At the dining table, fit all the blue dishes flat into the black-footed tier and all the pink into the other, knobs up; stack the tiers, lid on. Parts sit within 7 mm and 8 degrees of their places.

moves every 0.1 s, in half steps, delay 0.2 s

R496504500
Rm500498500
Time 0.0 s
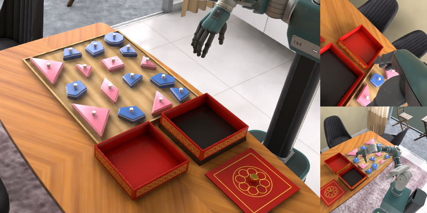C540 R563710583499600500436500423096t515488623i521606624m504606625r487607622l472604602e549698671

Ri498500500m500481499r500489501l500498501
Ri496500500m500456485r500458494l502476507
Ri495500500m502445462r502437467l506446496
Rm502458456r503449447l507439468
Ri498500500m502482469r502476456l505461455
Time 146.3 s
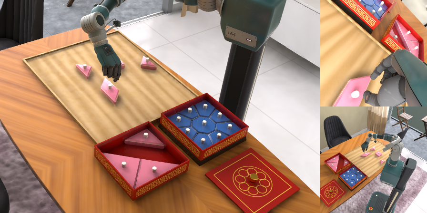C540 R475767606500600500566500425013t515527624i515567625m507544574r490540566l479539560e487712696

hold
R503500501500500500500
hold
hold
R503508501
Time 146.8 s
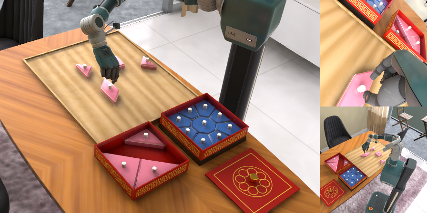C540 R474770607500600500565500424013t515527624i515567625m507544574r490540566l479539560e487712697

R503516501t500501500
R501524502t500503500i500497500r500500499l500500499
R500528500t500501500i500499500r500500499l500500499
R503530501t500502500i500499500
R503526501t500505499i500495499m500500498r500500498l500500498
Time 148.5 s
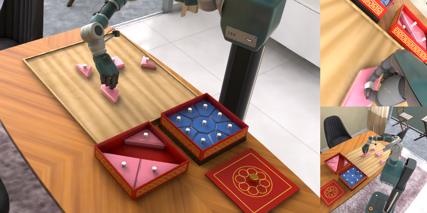C540 R474779607500600500565500424004t515533624i516559625m506543574r490540566l479539559e487714696

Rm500500497r500500497
Rm500500497r500500497l501501498
Rm500500497r500500497l500500498
hold
R503498501m500500497r500501497l500500498
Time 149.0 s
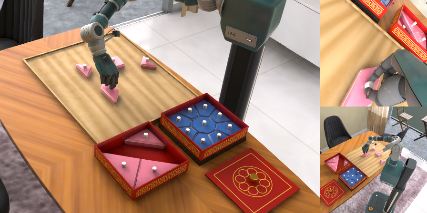C540 R474779607500600500565500424003t515533624i516559625m506544568r490540560l479540554e487714696

R503492501
R502480499m500500497l500501498
R502466499r499501499
R504444495498502501500
R506426487498508501500m500501498r499501499l500501499
R509430470500518500500
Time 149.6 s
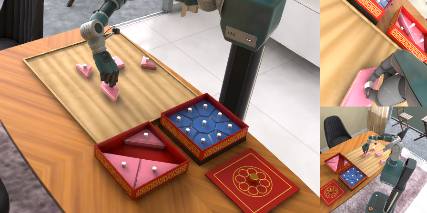C540 R474775607500600500565500424003t515534624i516559625m506544564r490541557l479541552e487713696

R512448452500528500500
R515468438500534500500e491496475
R516482433500538500500
R518490431500538500500
R518498431500540500500
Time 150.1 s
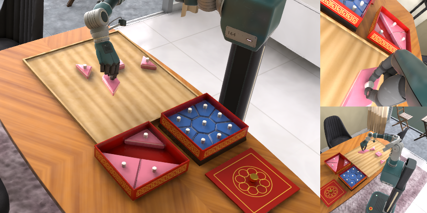C540 R476760598500600500550500413003t515534624i516559625m506545562r490542556l478542551e486711694

R517500430498540501500
R519500430498540501500
R519500430498540501500
R518498431500540500500
R517498430500540500500
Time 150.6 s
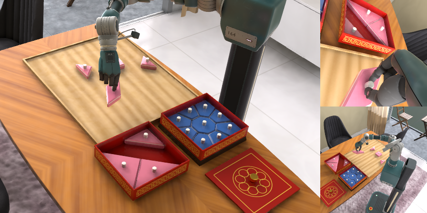C540 R480759577500600500513500401003t516534624i516559625m506545562r490542556l478542551e483714680

R518500431498540501500
R518500431499540503500
R518500431500540500500
R518500431500540500500e506500425
R518500431498540501500
